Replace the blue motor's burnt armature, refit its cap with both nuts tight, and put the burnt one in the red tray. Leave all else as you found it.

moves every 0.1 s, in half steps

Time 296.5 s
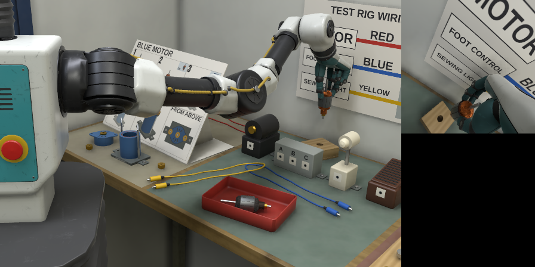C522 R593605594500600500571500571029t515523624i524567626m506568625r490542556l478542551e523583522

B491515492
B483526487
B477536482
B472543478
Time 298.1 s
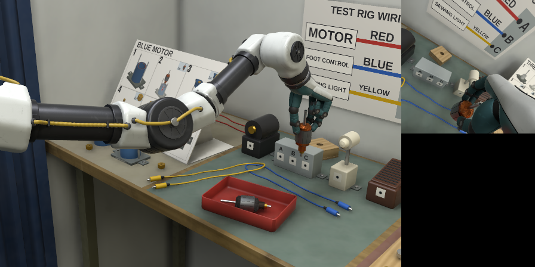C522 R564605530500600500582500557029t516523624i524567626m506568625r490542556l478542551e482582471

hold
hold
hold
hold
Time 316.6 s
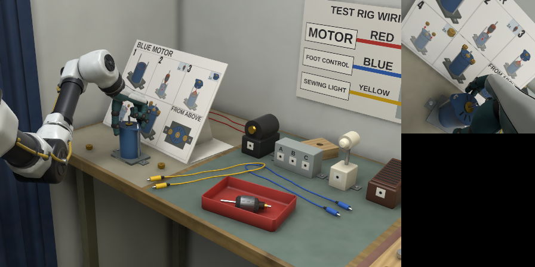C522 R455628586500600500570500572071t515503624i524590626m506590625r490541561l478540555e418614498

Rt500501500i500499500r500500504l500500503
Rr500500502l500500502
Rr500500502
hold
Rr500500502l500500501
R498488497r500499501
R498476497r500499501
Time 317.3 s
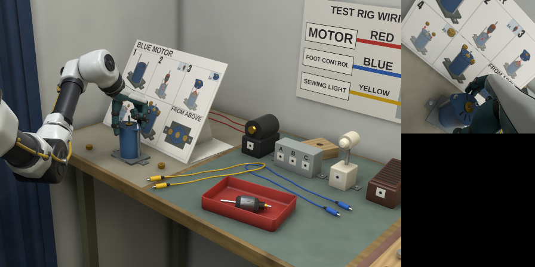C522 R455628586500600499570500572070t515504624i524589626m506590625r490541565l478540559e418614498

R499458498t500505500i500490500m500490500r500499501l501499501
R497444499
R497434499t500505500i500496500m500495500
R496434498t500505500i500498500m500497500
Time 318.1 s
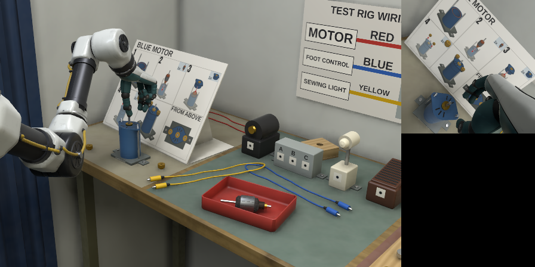C522 R463614580500600500549500587036t515520624i524573626m506571625r490540566l479539560e430612497

R574546440500414500500t500503500m500499500
R558570449501432502500t500502499i499495499m500496499
R544592460501450502500t500502500i500499500m500499500
R530608473501460502500
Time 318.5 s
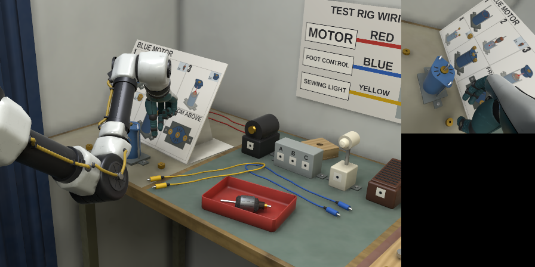C522 R476626570500600500504500600030t515523624i524569625m506569625r490540566l479539560e452617481

R519596482500470500500i500501500m500502500
R507556491500484500500m500501500
R501516497502494499500
hold
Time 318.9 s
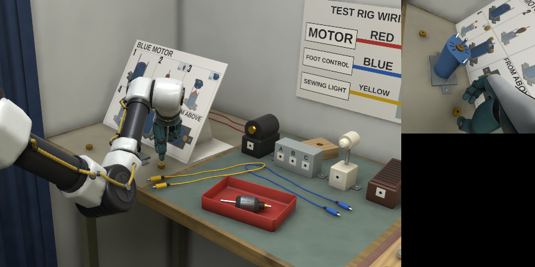C522 R478639568500600500491500600031t515523624i524570625m506570625r490540566l479539560e455619475

hold
R498512497
R498528497
R498536497
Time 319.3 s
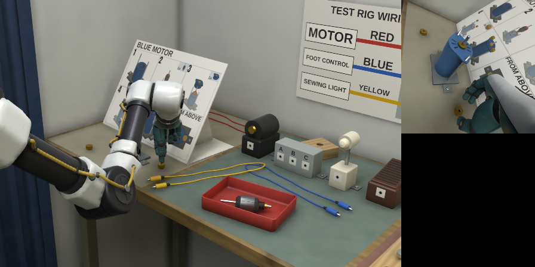C522 R478641568500600500490500600031t515523624i524570625m506570625r490540566l479539560e455620474

R499528498
R499520498
R497514499
hold
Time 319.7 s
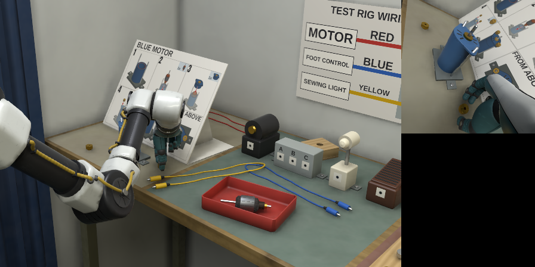C522 R479647568500600500490500600031t515524624i524570625m506570625r490540566l479539560e454621473

hold
hold
Rt500505500i500496500m500495500
hold
Rt500505500i500496500m500495500
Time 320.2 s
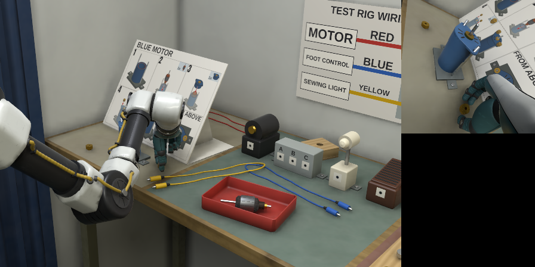C522 R478648568500600500490500600025t515527624i524567625m506567625r490540566l479539560e454621473

Rt500504500i500495500m500495500
Rt500504500m500495500
Rt500504500i500495500m500495500
Rt500504500i500495500m500495500
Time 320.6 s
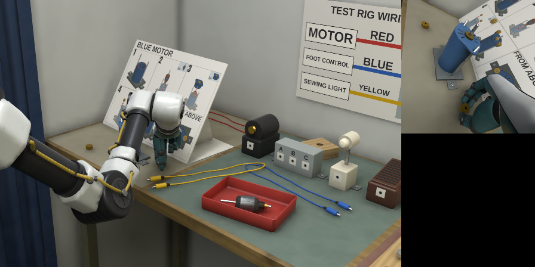C522 R478648568500600500490500600016t515531624i524562625m506561626r490540566l479539560e454621473

Rt499500500i500495500m500499500
Rt500501500i500499500m500499500
Rt500509498i499498499m500496498r500500499l500500499
Rt502516495i499496498m500493497r500500497l500500497
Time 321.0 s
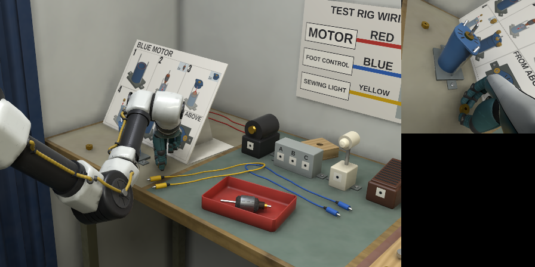C522 R478648568500600500490500600014t515531625i524560626m506560626r490540566l479539560e454621473

Rt502519493i499493497m499491496l501500497
Rt502517494i499492497r500500497
Ri498490497m499490496r500500497l501501497
Rt501516495r500500497
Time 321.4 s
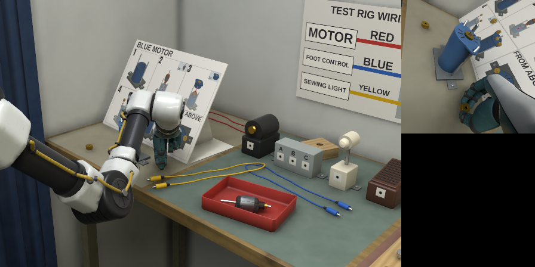C522 R478648568500600500490500600011t516534624i524561625m506560626r490540563l479539557e454621473

Rr500500497
Rr500500497l500500498
R499494498
R499484498i499492497m500492496r500501497l500500498
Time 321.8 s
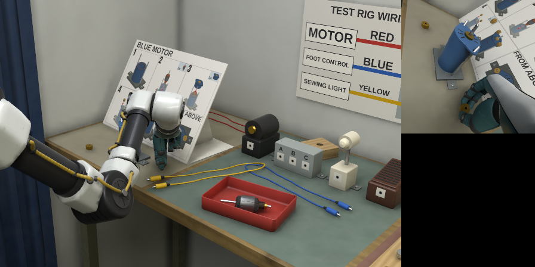C522 R478648568500600500490500600011t516533624i523560625m506559625r491540559l479540553e454621473

R499472498
R498454497
R496440498r499501499l500501499
R494422501
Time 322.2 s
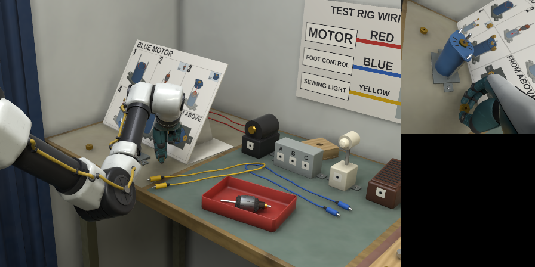C522 R478641568500600500490500600011t516533624i524560625m506559625r490541557l479540552e455620474

R490408506
R483402510r500502499l500501499
R473404514
R458412523
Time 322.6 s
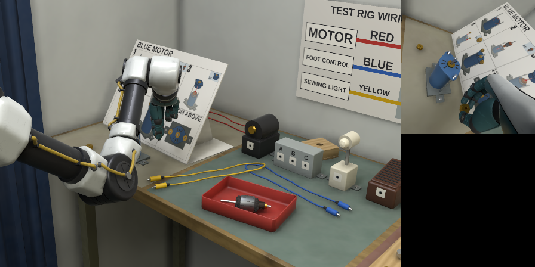C522 R476624570500600500490500600011t516533624i524560625m506559625r490543556l478542551e455614481

R447426532
R432448543
R430470546
R449500532
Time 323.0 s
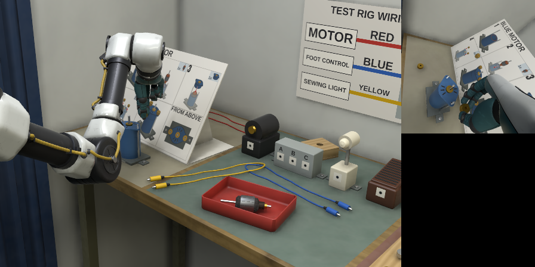C522 R465614577500600500490500600011t516533624i524560625m506559625r490543556l478542551e445610493

R475520513500500500500
R495522499
hold
hold
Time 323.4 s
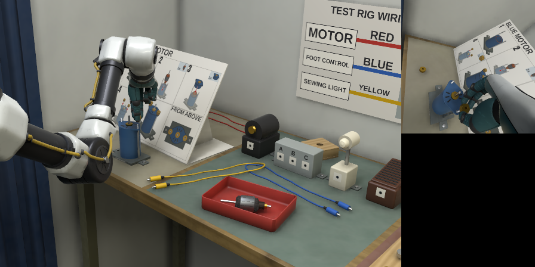C522 R462617579500600500490500600011t516533624i524560625m506559625r490543556l478542551e442611493

hold
hold
hold
R500502496
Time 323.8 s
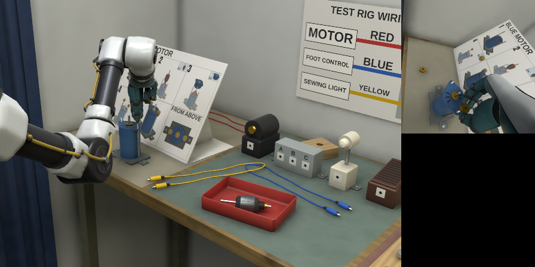C522 R462617579500600500490500600011t516533624i524560625m506559625r490543556l478542551e442611493

R500510496
R500514496
R498514497
R496514498
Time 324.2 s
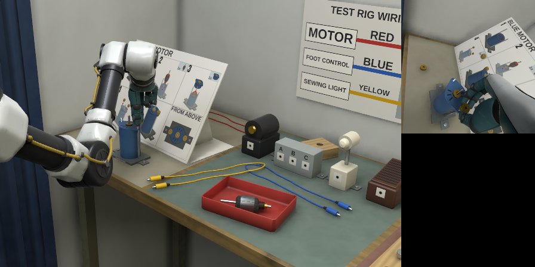C522 R462620579500600500490500600011t516533624i524560625m506559625r490543556l478542551e442612492

R497512499
hold
R498500497
hold
hold
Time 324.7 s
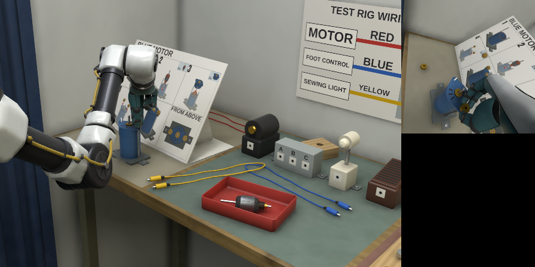C522 R462622579500600500490500600011t516533624i524560625m506559625r490543556l478542551e442613491

R496498498500546500500
R496498498500592500500t500516495m500492497
R495498499500624500500
R496496500500628500500t500515495
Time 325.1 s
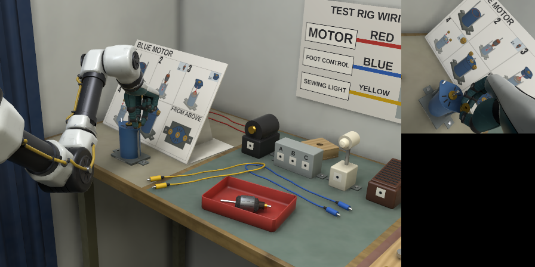C522 R462622579499600500545500589011t514534624i524560625m507560626r490543556l478542551e432616493

R497498499499630498500t501514495
R497498499499630498500
R497496499499626498500
R497496499499622498500
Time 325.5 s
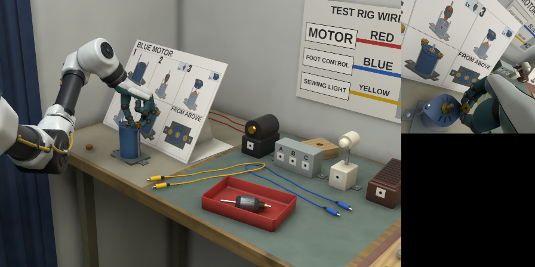C522 R462622579499600500596501527011t514533624i524559625m507560626r490543556l478542551e419610501

R497496499499604498500
R497496499499586498500
R497496499500572500500t503515496i499494498m499492497
R497496499500562500500
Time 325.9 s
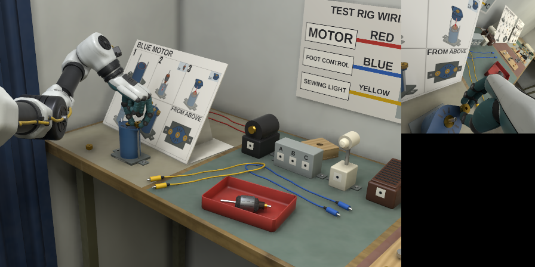C522 R462622580500600500597500477011t514533624i524559625m507560626r490543556l478542551e417594510

R497496499502540499500
hold
hold
hold
Rt503510497i499495499m500494498
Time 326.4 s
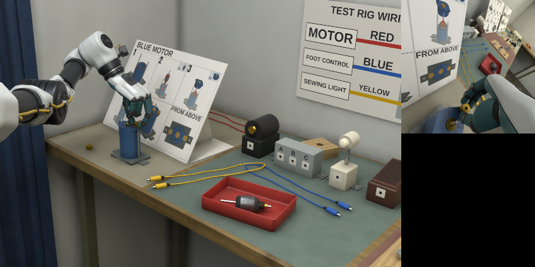C522 R462622580500600500592500460011t514533624i524559625m506560626r490543556l478542551e417586513

R499498498500498500500t501503499i500499499m500498499
R499498498500478500500t500499500i500501500m500501500
R499498498500454500500t500497500i500503500m500503500
R498498497500436500500t500496500i500505500m500505500
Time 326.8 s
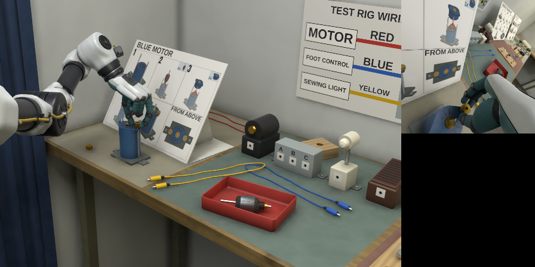C522 R462622580500600500597500477016t514531625i524562625m506562626r490543556l478542551e417592511

R498496497500426500500
R498496497500408500500i500502500
R498496497500392500500r500498504l500499504
R500496496500380500500t501500500r500499504l500499503
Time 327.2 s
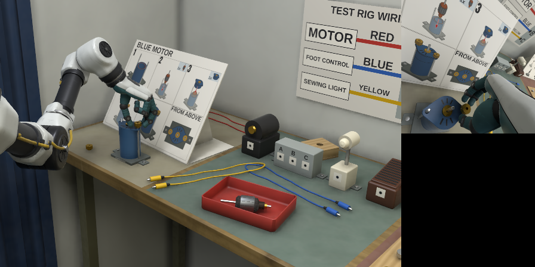C522 R462622580499600500596501528022t514528624i524565625m506566626r490542557l478541551e418608503

R500494496500374500500r500498507l501498506
R500494496502372499500i500501500m500500499l500500503
R499494498502372499500t501506500i500496500m500494499r500499506l501499505
R497496499500370500500
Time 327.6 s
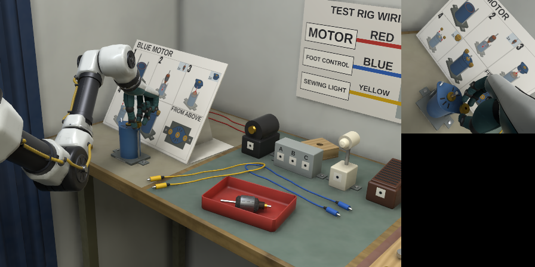C522 R462622579500600500544500590020t515529624i524564625m506565625r490540564l478540557e430616494

R497494499500382500500
R497494499501422502500t500500499i499496500m500495500
R499494498501478502500t499500499i499495500m500501500
R496496498501544502500t499504499i499499500m500500499
